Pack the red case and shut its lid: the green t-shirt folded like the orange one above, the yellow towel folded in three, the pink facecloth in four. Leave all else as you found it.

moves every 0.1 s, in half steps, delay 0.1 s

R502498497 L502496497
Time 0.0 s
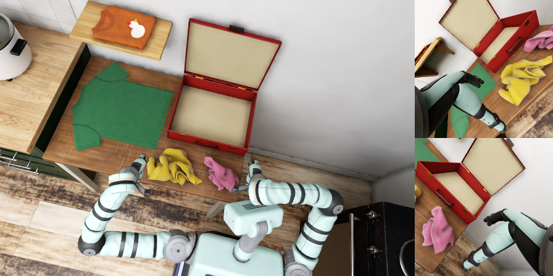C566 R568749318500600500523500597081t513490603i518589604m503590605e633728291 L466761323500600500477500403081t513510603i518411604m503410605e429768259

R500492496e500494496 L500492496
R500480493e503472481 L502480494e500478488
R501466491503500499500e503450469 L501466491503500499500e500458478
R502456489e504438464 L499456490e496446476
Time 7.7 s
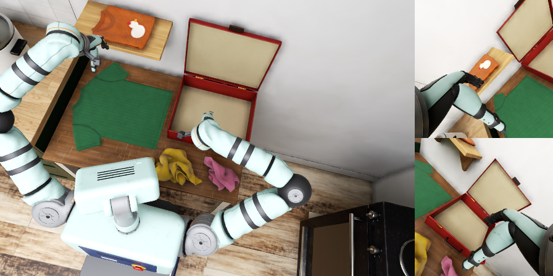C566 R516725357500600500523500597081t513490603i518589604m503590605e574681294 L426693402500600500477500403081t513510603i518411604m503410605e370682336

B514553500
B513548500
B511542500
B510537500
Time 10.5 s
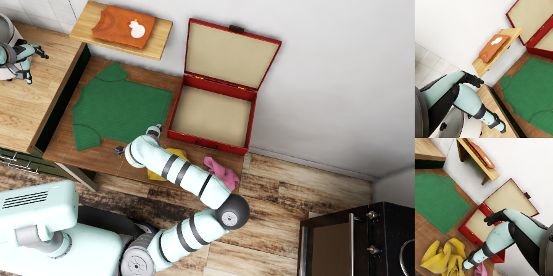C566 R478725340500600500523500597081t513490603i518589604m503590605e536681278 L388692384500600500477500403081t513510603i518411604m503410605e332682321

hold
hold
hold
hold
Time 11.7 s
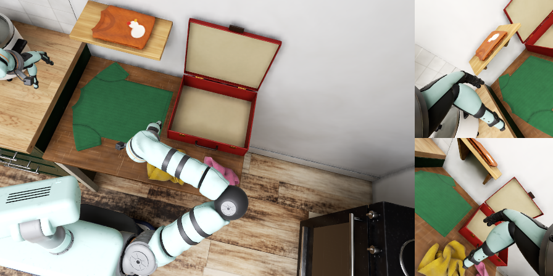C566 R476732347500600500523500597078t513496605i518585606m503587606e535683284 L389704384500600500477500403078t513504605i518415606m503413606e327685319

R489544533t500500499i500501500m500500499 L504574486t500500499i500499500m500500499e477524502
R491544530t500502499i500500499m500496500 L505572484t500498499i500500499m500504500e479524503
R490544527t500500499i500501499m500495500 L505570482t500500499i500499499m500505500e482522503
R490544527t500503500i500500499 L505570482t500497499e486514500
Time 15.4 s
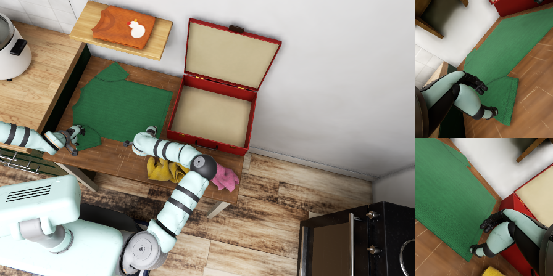C566 R469797372500600500523500597039t513513605i518565605m504565605e521719315 L392796367500600500477500403040t513487605i517434605m504434605e331703333

L499496497
hold
hold
L510462504
L518426509
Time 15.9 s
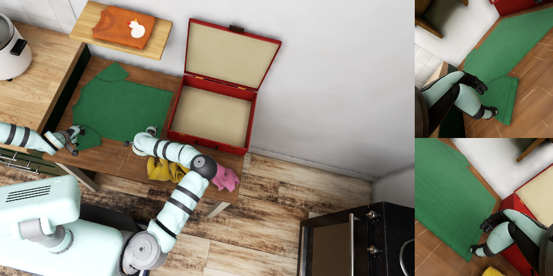C566 R469797372500600500523500597039t513513605i518565605m504565605e521719315 L392795367500600500477500403040t513487605i517434605m504434605e331703333

L521412508
L521412508
L520412510e497466479
L519412512
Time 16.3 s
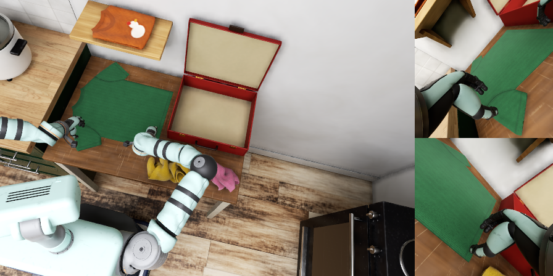C566 R469797372500600500523500597039t513513605i518565605m504565605e521719315 L397776370500600500477500403040t513487605i517434605m504434605e331693328

L517412511
L518412509
L519412512e505476484
L518418509e505484489
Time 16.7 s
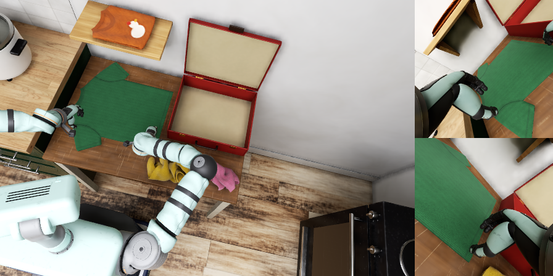C566 R469797372500600500523500597039t513513605i518565605m504565605e521719315 L400757373500600500477500403040t513487605i517434605m504434605e330686323

L510450504e506490494
L503482499
L501496498
hold
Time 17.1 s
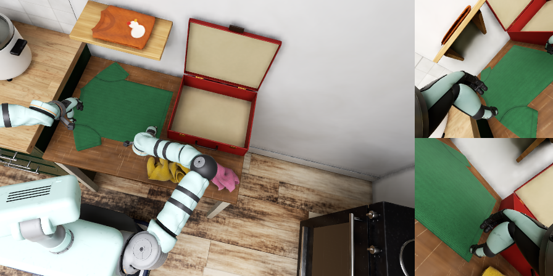C566 R469797372500600500523500597039t513513605i518565605m504565605e521719315 L402748374500600500477500403040t513487605i517434605m504434605e331683321

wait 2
L498496499501500498500
L492492502502496497500
L480484506500486493500
L465474511499476487500e481494481
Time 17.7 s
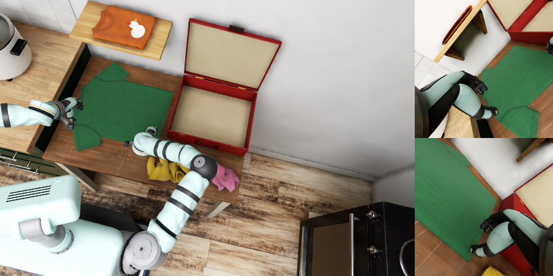C566 R469797372500600500523500597039t513513605i518565605m504565605e521719315 L401748375502600500479501402040t513487605i517434605m504434605e329684320

L450466516497470482500e473490471
L439458518497462475500e463496465
L429454519494454468500e455502459
L421454516492448460500e450510456
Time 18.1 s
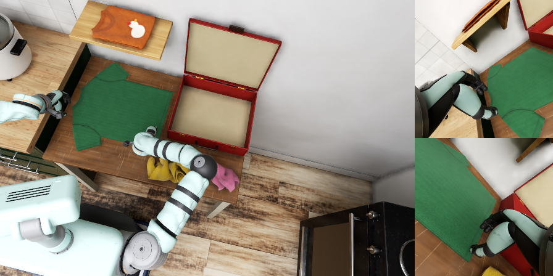C566 R469797372500600500523500597039t513513605i518565605m504565605e521719315 L390740379519598500505499400040t513487605i517434605m504434605e320683312

L419456512491444451500e444520455
L421462509486444444500e442532456
L427476506484448440500e444546465
L438494504484456447500e448556474
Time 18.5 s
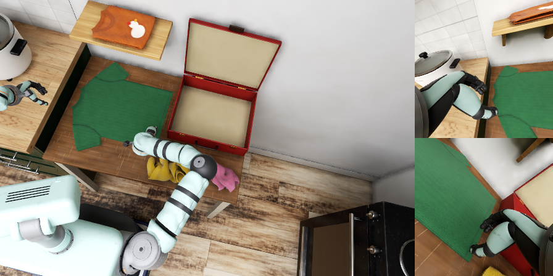C566 R469797372500600500523500597039t513513605i518565605m504565605e521719315 L373732382554584507541480411040t513487605i517434605m504434605e306691302

L453516499484472462500e458560488
L473540494488490481500
L492560490493506500500e478558512
L510570485496520517500e488554526
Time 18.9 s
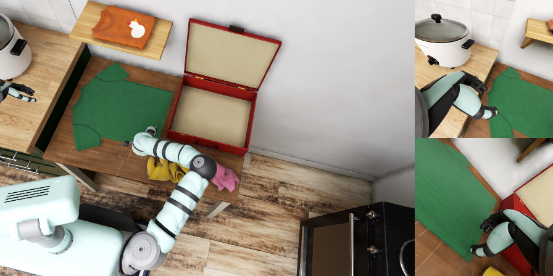C566 R469797372500600500523500597039t513513605i518565605m504565605e521719315 L365738383572569509548461422040t513487605i517434605m504434605e298706302

L529570480502530527500e497554538
L544568478504538531500e506556551
L558560480508542531500e518548561
L567550481510544533500e526532564
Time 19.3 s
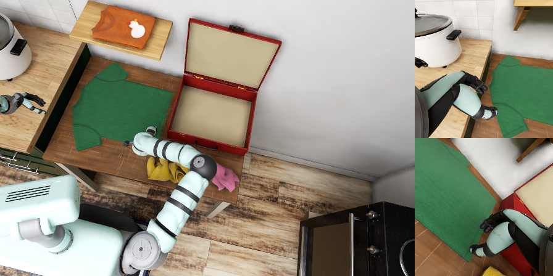C566 R469797372500600500523500597039t513513605i518565605m504565605e521719315 L370752379560580496537468413040t513487605i517434605m504434605e298714308

L569540477512544534500e535522565
Re499506502 L566530478514544535500e539510562
Re500502500 L562520478515542533500e540496556
L553514479517538530500e540490549
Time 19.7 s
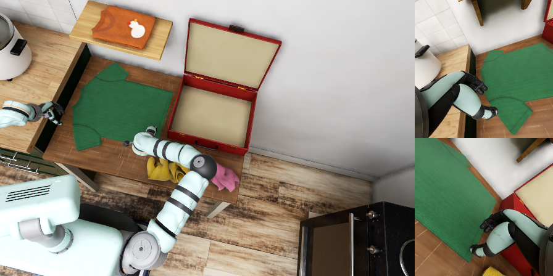C566 R469797372500600500523500597039t513513605i518565605m504565605e521719315 L384763375534593488511483402040t513487605i517434605m504434605e305718322

L543508480518534528500e535490541
L535504482516530527500e534486536
L527500487512524522500e529484528
L521496490511518516500e527486522
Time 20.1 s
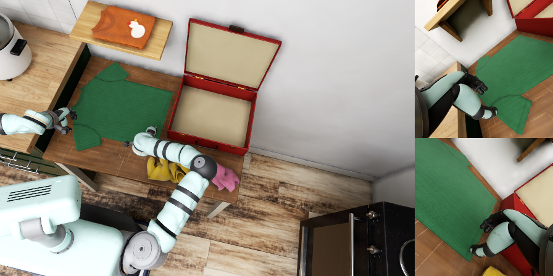C566 R469797372500600500523500597039t513513605i518565605m504565605e522720315 L393766372510599494487496401040t513487605i517434605m504434605e313716331

L513498491507512511500e521488516
L508498495504506505500
L504498498502502501500
hold
